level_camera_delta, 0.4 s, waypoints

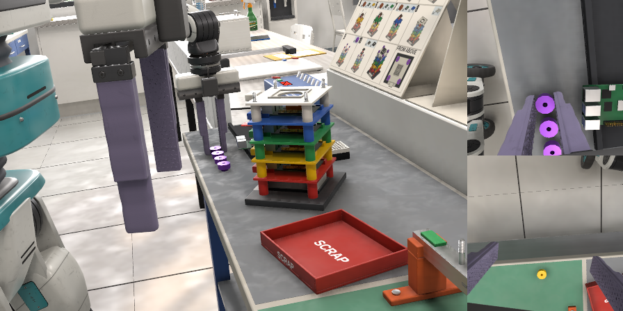R -87 171 476, 0 100 0, 4 0 100, 128. L -79 362 1203, 0 100 1, 98 0 18, 25. Base. Camera 379, -3 30 95, 99 11 0

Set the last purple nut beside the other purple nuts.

R500500500 L500500500500500500511
